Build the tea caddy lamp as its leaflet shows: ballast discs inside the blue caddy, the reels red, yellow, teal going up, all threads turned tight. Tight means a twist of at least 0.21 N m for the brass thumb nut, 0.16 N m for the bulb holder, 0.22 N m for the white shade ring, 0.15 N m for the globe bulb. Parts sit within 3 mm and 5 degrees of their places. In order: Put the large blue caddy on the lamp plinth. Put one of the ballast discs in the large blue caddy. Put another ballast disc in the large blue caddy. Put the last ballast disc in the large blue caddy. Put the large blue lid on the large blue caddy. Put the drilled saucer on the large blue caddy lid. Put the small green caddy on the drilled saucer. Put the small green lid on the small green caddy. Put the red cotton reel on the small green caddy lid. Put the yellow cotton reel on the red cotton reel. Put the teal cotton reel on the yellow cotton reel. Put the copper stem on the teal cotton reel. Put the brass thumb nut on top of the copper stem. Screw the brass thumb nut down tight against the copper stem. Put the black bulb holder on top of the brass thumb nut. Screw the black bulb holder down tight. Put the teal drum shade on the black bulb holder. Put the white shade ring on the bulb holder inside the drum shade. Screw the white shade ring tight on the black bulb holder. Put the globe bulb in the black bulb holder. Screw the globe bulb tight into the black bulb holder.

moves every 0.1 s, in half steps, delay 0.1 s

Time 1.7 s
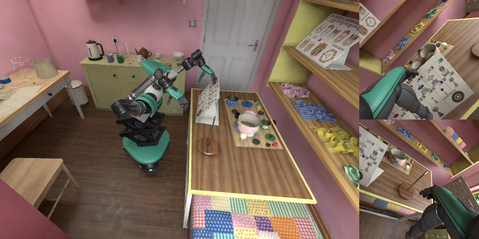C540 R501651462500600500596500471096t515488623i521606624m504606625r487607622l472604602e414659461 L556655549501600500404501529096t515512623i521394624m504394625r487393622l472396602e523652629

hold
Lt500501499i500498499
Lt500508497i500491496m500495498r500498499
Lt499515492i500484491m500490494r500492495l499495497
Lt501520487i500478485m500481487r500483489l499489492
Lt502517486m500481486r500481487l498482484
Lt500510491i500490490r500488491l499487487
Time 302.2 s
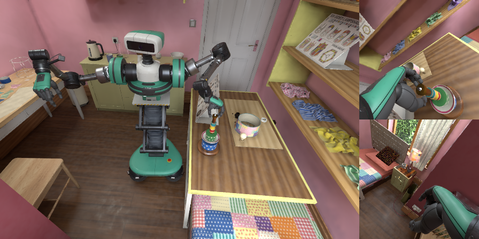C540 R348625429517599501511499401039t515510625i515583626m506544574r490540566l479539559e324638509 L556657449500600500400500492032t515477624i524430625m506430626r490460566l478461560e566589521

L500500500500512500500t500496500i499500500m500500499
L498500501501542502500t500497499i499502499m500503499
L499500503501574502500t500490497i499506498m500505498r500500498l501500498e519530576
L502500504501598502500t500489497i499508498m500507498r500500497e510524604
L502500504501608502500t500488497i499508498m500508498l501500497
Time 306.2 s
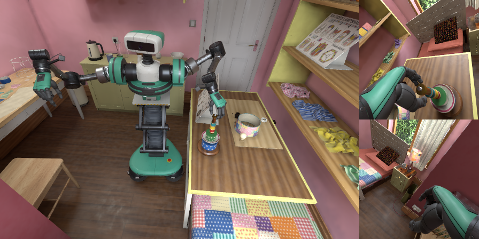C540 R348625429517599501511499401039t515510625i515583626m506544574r490540566l479539559e324638509 L556657449500600501431500573035t515478624i524428625m506428625r490459564l478460557e567595550

L499500498499396498500e529528383
L500500500500400500500r500500501l500500501e513512390
L501502502500404500500e477460405
L499500498502430499500l501500501
L496500497502466499500
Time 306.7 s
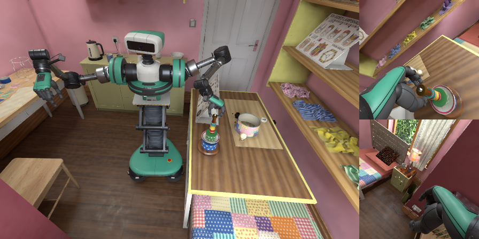C540 R349625429517599501511499401039t515510625i515583626m506544574r490540566l479539559e324638509 L557657449500600500400500495035t515478624i524428625m506428625r490459565l478460559e570594524

L498498501500490500500
Ll500501501
hold
L500500500
Li500501500m500501500
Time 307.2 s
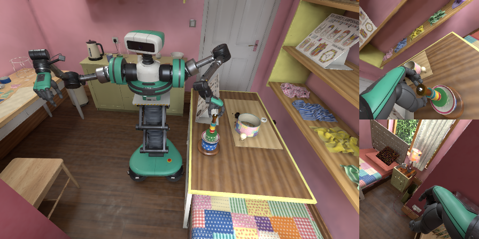C540 R349625429517599501511499401039t515510625i515583626m506544574r490540566l479539559e324638509 L557657449501600500401501487036t515478624i524428625m507428625r490459566l479461560e567590520

L499500498501502502500t500495500i500505500m500505500
L500500500501506502500
L501500502500508500500i500506500m500501500
L501500502500508500500t500496500i500500499m500499500
L500500500500528500500t500496500e508510527
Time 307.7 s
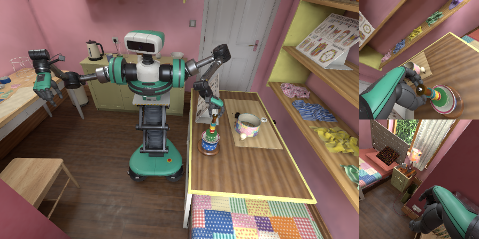C540 R349625429517599501511499401039t515510625i515583626m506544574r490540566l479539559e324638509 L557657449500600500400500491028t515474624i524432626m506430626r490459566l479461560e568591520

L498500501501562502500t500496499i500504499m500504499l500500499e518526561
L499500503501590502500t500490497i499508499m500507498r500500498l501499498e513520593
L503500505501604502500t501485495i499511498m499510497r500500497l501500497e496508614
L502500504499610503500l501500497
L500500504501612502500t500484496r500500497l501500497e478506613
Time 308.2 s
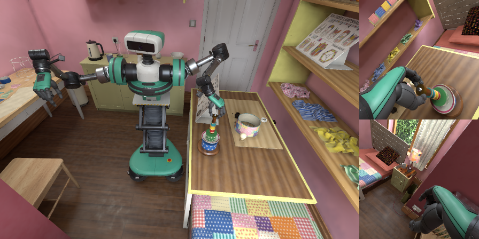C540 R349625429517599501511499401039t515510625i515583626m506544574r490540566l479539559e324638509 L557657449500600501415499552024t517472624i524434625m506433625r490459563l479461558e569594536

L501500502500610500500r500500497
L501500502498604501500t499485496l500500498
L501500502499598503500r500500497l500500498
L503500501499594503500
L504500500501596502500r499499497l500499498
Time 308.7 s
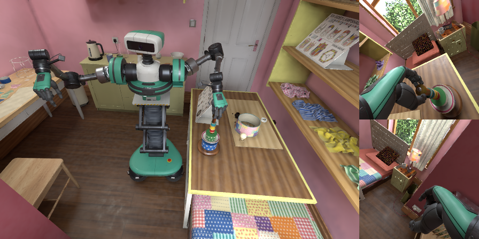C540 R348625429517599501511499401039t515510625i515583626m506544574r490540566l479539559e324639509 L556657449500600501488499599024t516472624i524434625m505432625r491460559l479461554e566599556

L504500500501602502500
L504500498501608502500
L504500498501612502500m501507498r500499499l500499499
L505500497501614502500
L504500495501614502500
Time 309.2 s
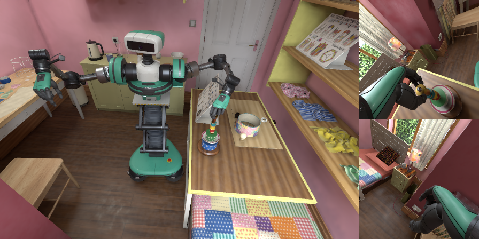C540 R349625429517599501511499401039t515510625i515583626m506544574r490540566l479539559e324639509 L557657449500600500570500571024t516472624i524434625m506433625r490458557l478459552e574615549

L503500496501608502500t498485496r500499499l500499499
L503500496501574502500
L502500499502534499500
hold
hold
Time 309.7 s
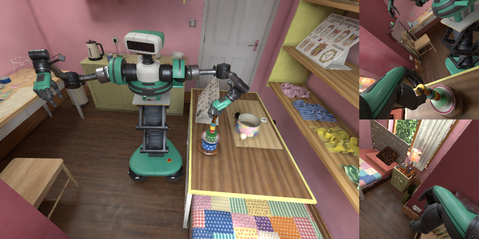C540 R349625429517599501511499401039t515510625i515583626m506544574r490540566l479539559e324638509 L557657449500600500599500516024t517472624i524434625m506433625r490457556l478458551e578623531

hold
L503500496500496500500t499491498i499505499m500504499
L503498496500486500500t500499500i500501500m500501500
L502500499502454499500t500501500i500499500m500499500
L500500500502418499500t500501500i500498500m500498500
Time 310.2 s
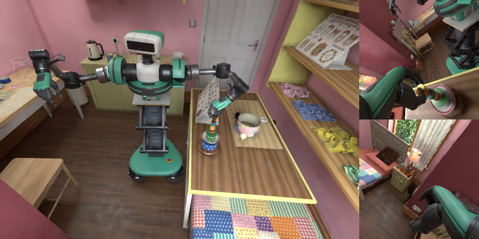C540 R348625429517599501511499401039t515510625i515583626m506544574r490540566l479539559e324638509 L557657448500600500598500522026t517474625i525433626m507432626r490457556l478458551e578623531

L501500502501394497500t500501500i500498500m500497500
L500500504499386498500t501502500i500498500m500497500
L497498504499384498500t501503500i500497500m500497500
L497498504499384498500
L496498502499392498500t499502500i499498500r500500503l500501503
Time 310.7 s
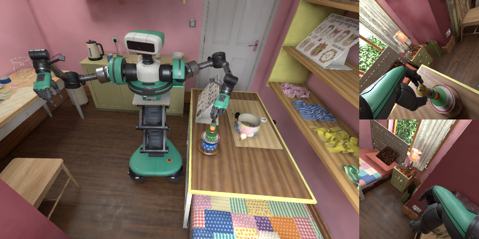C540 R348625429517599501511499401039t515510625i515583626m506544574r490540566l479539559e324638509 L557657449500600501543499590033t517477625i525429626m507428625r490457556l478458551e573612551

L498500501499398498500r500501504e460424522
L497500499499404498500r500503504l501502506
L499500498499404498500r500502505l500501503
L499498498498402496500r500501505l500500503
L499498498498396496500t499500500l500500502
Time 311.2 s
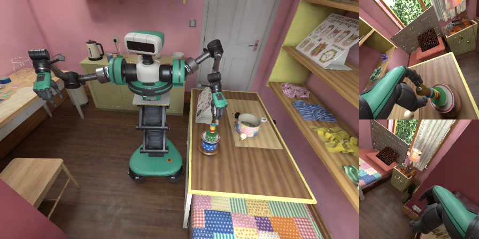C540 R348625429517599501511499401039t515510625i515583626m506544574r490540566l479539559e324638509 L557657449500600501459499591035t516478625i524428626m507428626r490460562l478460556e564594555

L499498498499390498500r500500502
L499500498497386499500r500500502
L501500497499384498500l501500501
L501500497499386498500e486472380
L499500498500398500500
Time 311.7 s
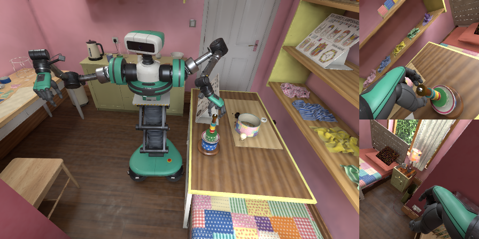C540 R349625429517599501511499401039t515510625i515583626m506544574r490540566l479539559e324638509 L557657449500600500402500520035t515478625i524428626m507428626r490460566l479460558e564586533

L497500499500438500500l500501501
hold
hold
hold
hold
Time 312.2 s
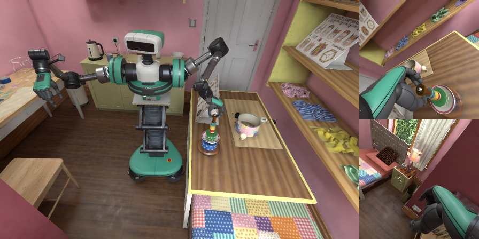C540 R348625429517599501511499401039t515510625i515583626m506544574r490540566l479539559e324638509 L557657449500600500402500483035t515478625i524428626m507428626r490460566l479461560e561582519

L500500500500502500500t500495500i500504500m500505500
L500500500500504500500t500494500i500506500m500506500
L498500501500506500500
L499500503501514502500t500495500i500506500m500501500
L501500502501542502500t500497499i500503499m500503499
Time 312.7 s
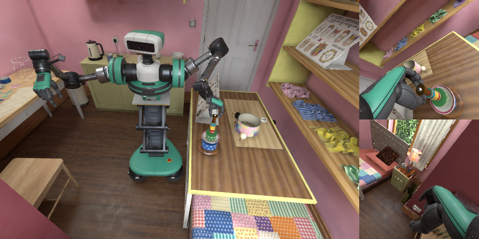C540 R349625429517599501511499401039t515510625i515583626m506544574r490540566l479539559e324638509 L557657449500600500401500486027t515473625i524432626m507431626r490460566l479461560e561582520

L501500502501574502500t500491498i499506499m500506498r500500498l500500499e523526572
L499500503500598500500t501485496i498508498m499509497r500500497l501500497
L499500503500608500500t501482495i498509498m499509497e512532612
L499500503500612500500t501482494i499509497m500510496r500500497l501499497
L499500503501612502500i499510497m500510497r500500497l501499497
